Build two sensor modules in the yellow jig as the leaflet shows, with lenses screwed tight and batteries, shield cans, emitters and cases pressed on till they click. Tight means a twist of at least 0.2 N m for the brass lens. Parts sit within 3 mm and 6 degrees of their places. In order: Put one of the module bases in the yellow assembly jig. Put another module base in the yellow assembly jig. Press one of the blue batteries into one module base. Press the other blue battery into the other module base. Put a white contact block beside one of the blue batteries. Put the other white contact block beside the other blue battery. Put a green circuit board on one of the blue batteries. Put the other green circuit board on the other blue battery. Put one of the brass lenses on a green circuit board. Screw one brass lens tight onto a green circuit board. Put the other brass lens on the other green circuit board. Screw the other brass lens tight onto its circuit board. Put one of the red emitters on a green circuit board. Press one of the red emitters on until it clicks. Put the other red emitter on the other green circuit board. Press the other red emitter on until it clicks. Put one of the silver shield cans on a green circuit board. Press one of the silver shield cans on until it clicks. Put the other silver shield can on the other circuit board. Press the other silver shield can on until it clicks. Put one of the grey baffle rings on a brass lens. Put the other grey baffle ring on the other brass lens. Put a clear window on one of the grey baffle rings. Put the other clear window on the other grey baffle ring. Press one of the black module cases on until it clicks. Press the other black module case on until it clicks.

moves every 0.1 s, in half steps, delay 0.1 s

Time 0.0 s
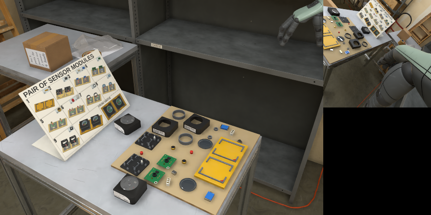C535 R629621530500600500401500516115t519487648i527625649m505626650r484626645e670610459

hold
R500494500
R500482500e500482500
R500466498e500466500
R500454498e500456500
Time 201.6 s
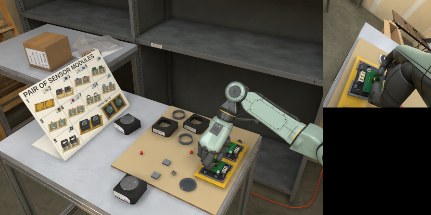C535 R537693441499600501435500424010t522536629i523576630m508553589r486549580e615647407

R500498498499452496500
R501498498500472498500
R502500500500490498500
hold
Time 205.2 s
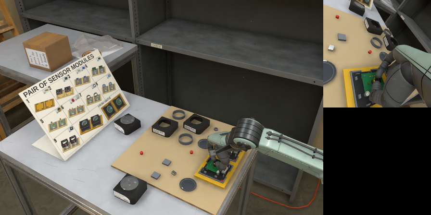C535 R539693441499600500479500598002t522540628i525569630m508554576r486551567e633651387

R500504498500562498500
R500504498499544496500
R500502498499524496500
R500502498500508498500
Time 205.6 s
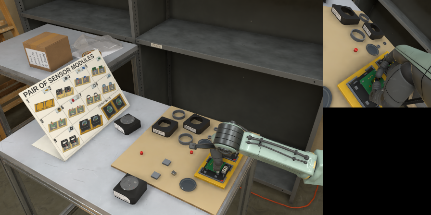C535 R539693441499600500522500598002t522540628i525569630m508554576r486551567e620650390

hold
hold
R500504500500498498500t501505498i500494497
R500504500500496498500t500501500i500499500
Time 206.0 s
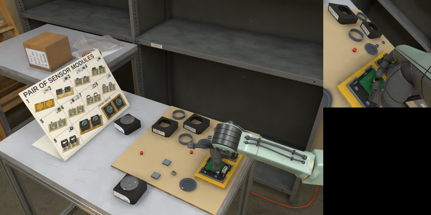C535 R539693441500600500522500597002t522540628i525569630m508554576r486551567e619650390

R500504500500484500500t500499500i500501500
R500504500500468500500
R500502502500448500500t500498500i500502500
R500502502500434500500t500498500
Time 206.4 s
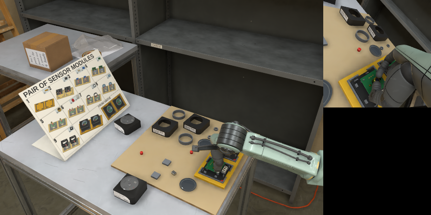C535 R539693441500600500504500600004t522539628i525570630m508554576r486551567e623651389

R500500500500430500500t500495501i500505500
R499500502500430500500t500496500i500504500
R499500502500434502500t500498500i499504500m500499504r500499504
R498500500500438502500t500501500m500500507r500497507
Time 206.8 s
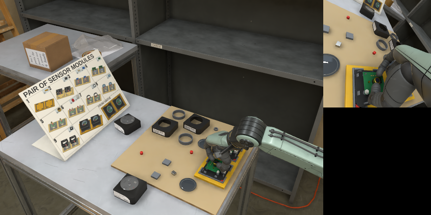C535 R539694441501600500454501589011t522535628i525575630m508554576r486551567e634652387

R498498500500442502500m500500507r500498509
R498500500500444502500m500500507r500499507
R499498502500444502500m500499506r500500505
R499500502499444502500m500499505
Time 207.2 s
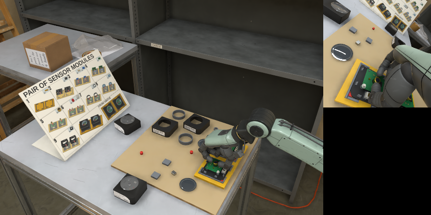C535 R539693442501600501417500555010t522536628i524576630m508553587r486548578e638652385

R498500500499444502500
R498500500500444500500r500500501
R498500500500442500500
R498500500500438500500
